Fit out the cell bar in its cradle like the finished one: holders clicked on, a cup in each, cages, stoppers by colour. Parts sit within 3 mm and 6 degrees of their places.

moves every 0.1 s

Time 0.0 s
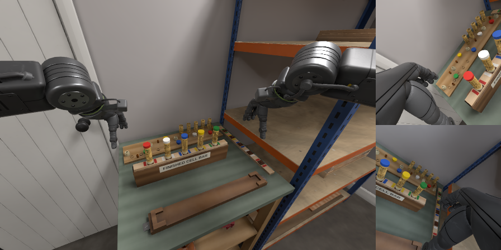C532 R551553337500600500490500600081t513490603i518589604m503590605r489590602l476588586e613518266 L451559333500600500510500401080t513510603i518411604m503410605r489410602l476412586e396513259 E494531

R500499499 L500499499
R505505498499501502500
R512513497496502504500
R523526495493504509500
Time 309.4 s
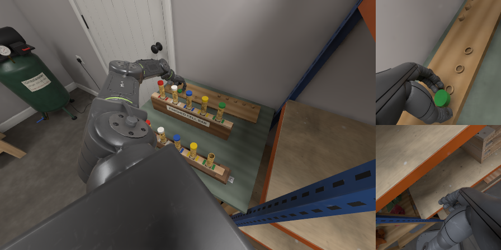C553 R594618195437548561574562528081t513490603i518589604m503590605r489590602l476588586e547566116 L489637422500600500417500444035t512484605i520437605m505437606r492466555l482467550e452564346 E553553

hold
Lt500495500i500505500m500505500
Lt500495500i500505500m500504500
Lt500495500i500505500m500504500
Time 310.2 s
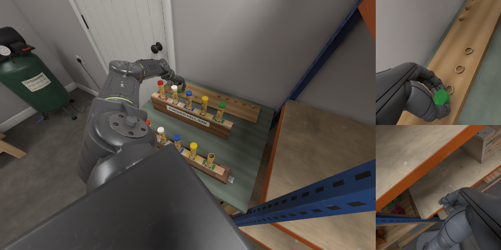C553 R594618195437548561574562528081t513490603i518589604m503590605r489590602l476588586e547566116 L490637422500600500417500444021t512478604i520444605m505444605r492466555l482467550e452564346 E553553

L499497499t501493499m500503499r500500497
L499489499l500500498
L499477499r500500498l500500498
L500460499501504500500r500500498
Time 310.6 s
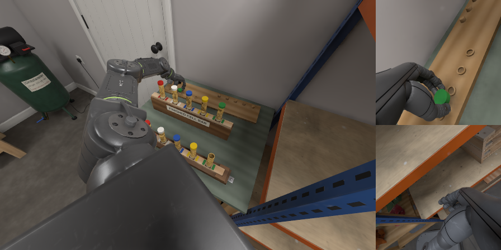C553 R594618195437548561574562528081t513490603i518589604m503590605r489590602l476588586e547566115 L489635422500600500417500444021t513478604i520444605m505444605r492466552l482467547e450562345 E553553

L500446497500509500500t500493498r499500498l500500498
L501437494500515500500i499504499r499500498
L502434489500519500500t500492498m500504499r500499498l500499498
L504435482500522500500t501491498i499505499r500499498
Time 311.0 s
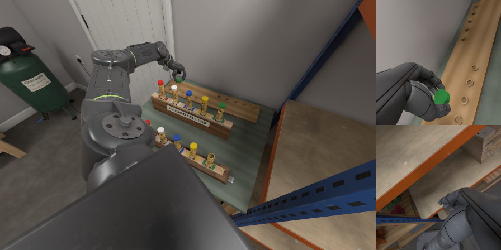C553 R594618195437548561574562528081t513490603i518589604m503590605r489590602l476588586e547566116 L490615421500600500410500456021t513477604i520444605m505444605r492466550l482467545e445555345 E553553

L507437474500523500500m500505499
L510444464500523500500r500499498l500499499
L512451456499522500500l500499499
L514460448499522500500
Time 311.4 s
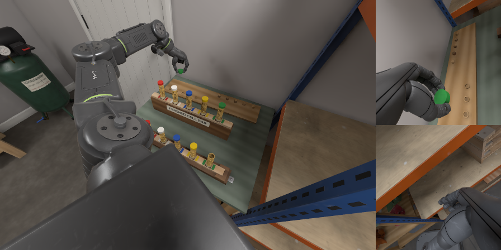C553 R594618195437548561574562528081t513490603i518589604m503590605r489590602l476588586e547566116 L493596410499600501402500481021t513477604i520444605m505444605r492465548l482466544e438549342 E553553

L516468442499523500500
L518477437499523500500
L518483435499523499500
L518489434499523499500
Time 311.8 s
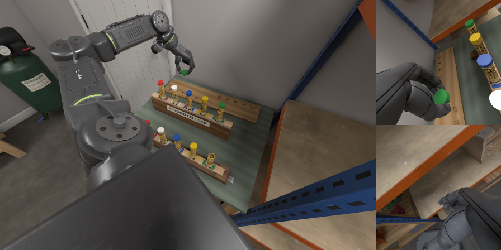C553 R594618195437548561574562528081t513490603i518589604m503590605r489590602l476588586e547566116 L499587390499600502400499507021t513477604i520444605m505444605r492465547l482465543e430544337 E553553

L519492434498523499500e487496491
L519495434498523500500e490500493
L519497434498523500500
L519501433499523500500
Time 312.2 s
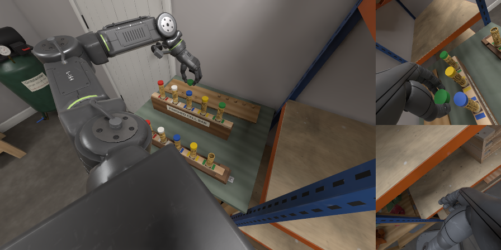C553 R594618195437548561574562528081t513490603i518589604m503590605r489590602l476588586e547566116 L505585369499600501406499533021t513477604i520444605m505444605r492465547l482465543e426543334 E553553

L519504433499523500500
L519507434499522500500t499491498r499499500l500500499
L519509434498522500500
L519512435498523500500
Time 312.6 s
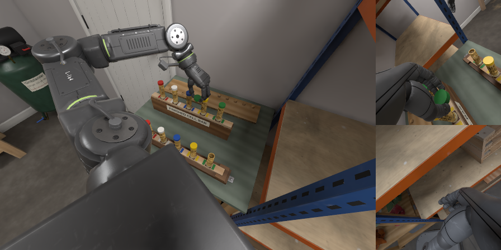C553 R594618195437548561574561528081t513490603i518589604m503590605r489590602l476588586e547566116 L512587346499600501417498556021t512477604i520444605m505444605r491464547l482465543e426543334 E553553

L518515435499523500500
L518518436499523499500
L518520436499522499500
L518522437498522500500
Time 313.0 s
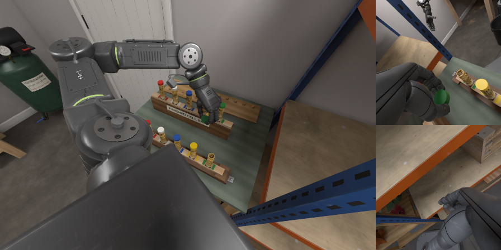C553 R594618195437548561574561528081t513490603i518589604m503590605r489590602l476588586e547566116 L518592325500600501435499576021t512477604i520444605m505444605r491464547l481465542e432546338 E553553

L517524440499522500500
L514527449499520500500
L510528460499517499500t502491498i500504499m500505498
L505525476499511500500
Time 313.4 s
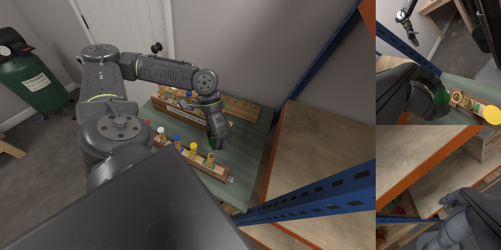C553 R594619195437548561574562528081t513490603i518589604m503590605r489590602l476588586e547566116 L523601307499600501455499589021t512477604i520444605m505444605r491464547l481465542e444552345 E553553

L502520489
L500512497
hold
hold
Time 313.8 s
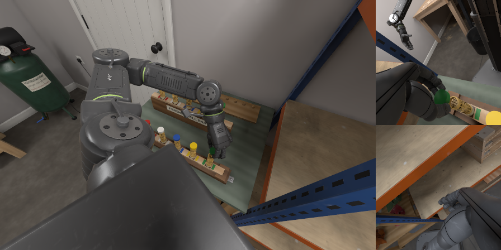C553 R594619195437548561574562528081t513490603i518589604m503590605r489590602l476588586e547566116 L524606304499600500459499591021t513478604i520444605m505444605r491464547l481465542e447555346 E553553

hold
L498508500500500499500
L497515500
L497517500499500499500
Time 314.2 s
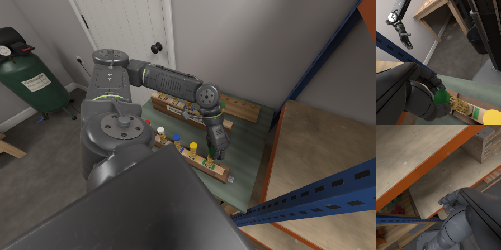C553 R594619195437548561574562528081t513490603i518589604m503590605r489590602l476588586e547566116 L523610304500600500459500591021t513478604i520444605m505444605r491464547l481465542e446555346 E553553

L498512500
L500507500
L500504500
hold
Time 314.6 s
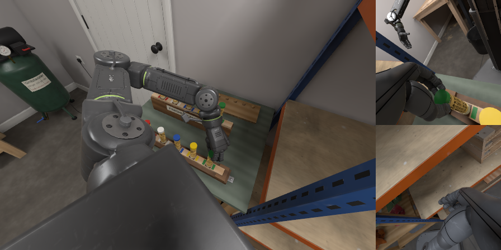C553 R594619195437548561574562528081t513490603i518589604m503590605r489590602l476588586e547566116 L524612304500600500459501591021t513478604i520444605m505444605r491464547l481465542e446556345 E553553

L499501500
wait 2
L499501500
Lt500493499i499503499m500503499
L499501499t500498500i500501500m500501500
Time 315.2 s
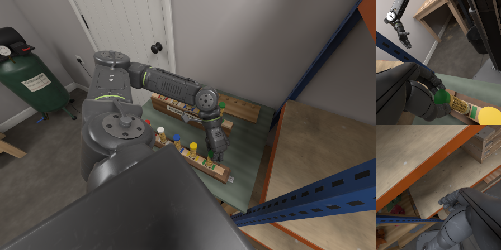C553 R594619195437548561574562528081t513490603i518589604m503590605r489590602l476588586e547566116 L523613304500600500459500591021t513478604i520444605m505444605r491464547l481465542e446556345 E553553

Lt500501500i500499500m500499500
Lt500501500i500498500m500499500
Lt500502500i500498500m500498500
Lt500502500i500497500m500497500
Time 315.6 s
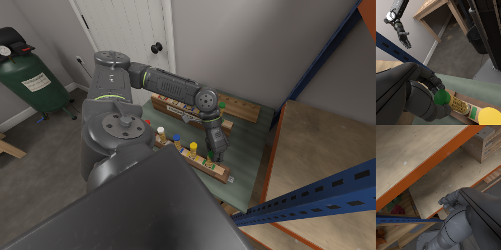C553 R594619195437548561574562528081t513490603i518589604m503590605r489590602l476588586e547566116 L523613304500600500459500591024t512480605i520442605m505443605r491464547l481465542e446557345 E553553

Lt500504500i500496500m500496500
Lr500501502l500501502
Lt500502500
Lm500499500r500502505l501501505
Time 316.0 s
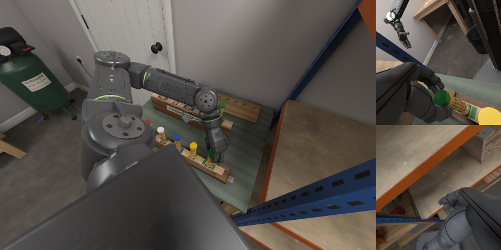C553 R594619195437548561574562528081t513490603i518589604m503590605r489590602l476588586e547566116 L523613304500600500459500591031t512483605i520439605m505439605r491465549l481466544e446557345 E553553

L499499500r500500504
L499496500l501500502
L499492500t500498500i500501500m500501500r500501504l500501503
L500487499t500499500r500500502l500500501
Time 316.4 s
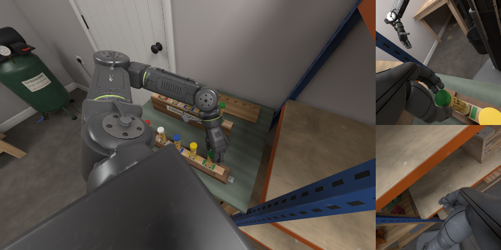C553 R594619195437548561574562528081t513490603i518589604m503590605r489590602l476588586e547566116 L523612304500600500459500591031t512483605i520439605m505439605r491465553l482467548e446556345 E553553

L501485497l500500501
L501488497r500500501l501500501
hold
hold
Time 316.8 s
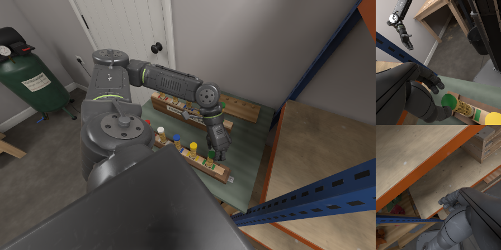C553 R594619195437548561574562528081t513490603i518589604m503590605r489590602l476588586e547566116 L524608304500600500459500591030t512482605i520439605m505439605r491466555l482467549e446555346 E553553

Lt500497500i500503500m500503500l500500501
Lt500495500i500505500m500505500
Lt500495500i500505500m500505500
Lt500495500i500505500m500505500
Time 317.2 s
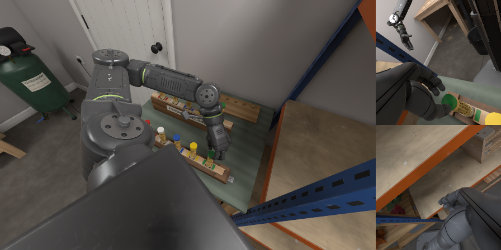C553 R594619195437548561574562528081t513490603i518589604m503590605r489590602l476588586e547566116 L524608304500600500459500591021t513478605i520444605m505444605r491466555l482467550e446555345 E553553

Lt500495500i500505500m500505500
Li500505500m500505500
Lt500495500i500505500m500505500
Lt500495500i500505500m500505500
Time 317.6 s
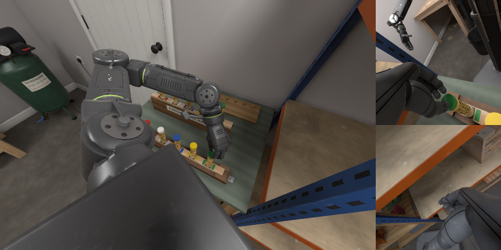C553 R594619195437548561574562528081t513490603i518589604m503590605r489590602l476588586e547566116 L524608304500600500459500591010t513472605i520450605m505450605r491466555l482467550e446555345 E553553

Lt500495500i500506500m500505500
Lt500495500i500506500m500505500
Lt500495500i500506500m500505500
Lt500495500m500505500
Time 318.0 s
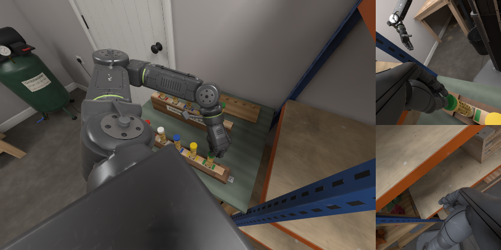C553 R594619195437548561574562528081t513490603i518589604m503590605r489590602l476588586e547566116 L524608304500600500459500591000t513467605i521456606m505456606r491466555l482467550e446555345 E553553

Lt500496499i499503499m500502499
L499503500t501491497i498505498m500504498r500500498l500500498
L499506500m500505498l501500498
L499509500t500495498i499503499m500503499r500500498e501498501
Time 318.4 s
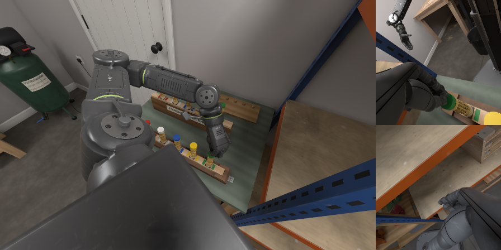C553 R594619195437548561574562528081t513490603i518589604m503590605r489590602l476588586e547566116 L524609304500600500459500591000t513464604i520458605m506458605r491466554l482467549e446556345 E553553

L499510500r500500498l501500498
L499512501r500500498
L499516501501500500500t501492497i499505498m499504498r500500498
L499515501504500502500t501490497i499505498m499505498r500500498l500500498
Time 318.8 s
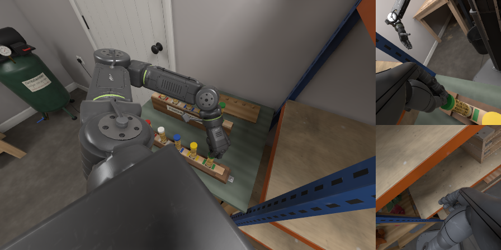C553 R594619195437548561574561528081t513490603i518589604m503590605r489590602l476588586e547566117 L524611304500600500459500591000t513464604i520458605m505458605r491466552l482467547e447555346 E553553

L500512502506500503500r500500498
L500512503503500504500r500500498l500500498
L500511504498500504500r500500498l500499498
L499511505496500500500
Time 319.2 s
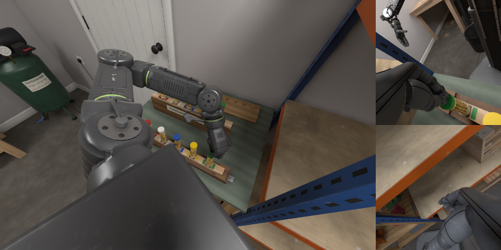C553 R594619195437548561574561528081t513490603i518589604m503590605r489590602l476588586e547566117 L524611304497600503459496591000t512463604i520460605m505459604r492466549l482467544e449556347 E553553

L498511504496500496500
Lr500499498l500499499
hold
hold
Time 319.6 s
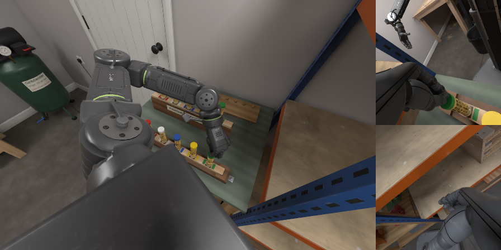C553 R594619195437548561574561528081t513490603i518589604m503590605r489590602l476588586e547566117 L524611304501600500459500591000t513463604i520459605m505459605r492465548l482465543e447555347 E553553

hold
L500504502
L500498501
L500492501
L499487500t501492497m500504498r500499499
